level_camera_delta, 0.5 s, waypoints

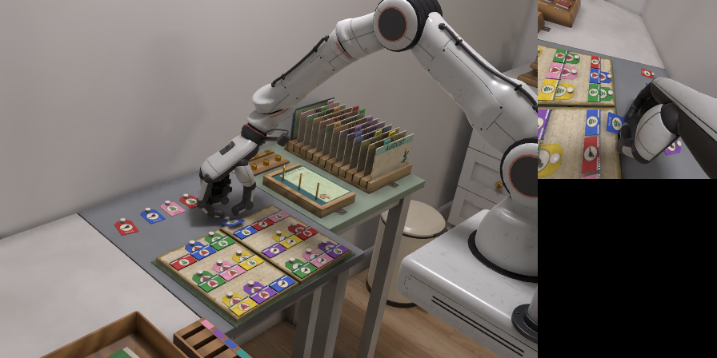R -21 807 1269, 14 98 -14, -95 10 -29, 4, tips 24 48 155, 25 86 157, 9 62 105, -14 57 94, -30 55 85. Base. Camera 825, 5 48 88, 100 -9 0

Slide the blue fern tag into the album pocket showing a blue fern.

R498511499499500500501t500500500i501500500m500500500r500500500l500500500 B500500500
